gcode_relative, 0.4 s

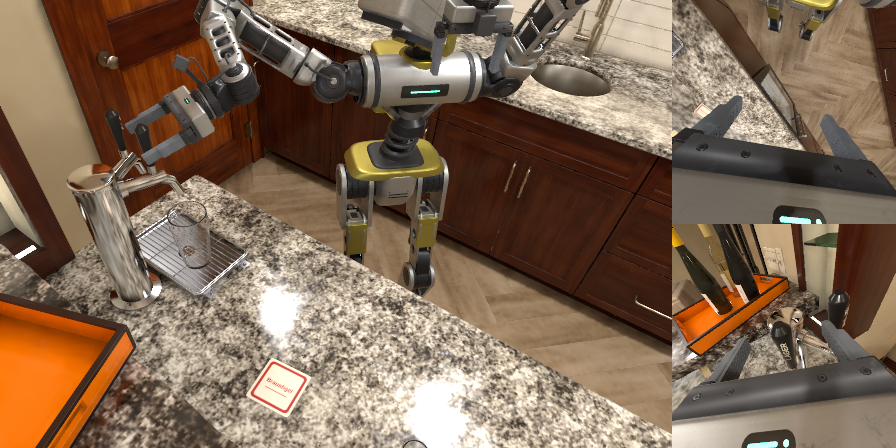R 336 -615 373, 36 -88 -31, -93 -37 0, 100. L 289 -1 466, 0 0 -100, 0 100 0, 110. Camera 1110 -411 881, -70 15 -69, 17 98 4

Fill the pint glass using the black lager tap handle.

T1 G91 G1 X-2.1 Y1.5 Z-0.1 A0.0 B0.0 C0.0 S63.4
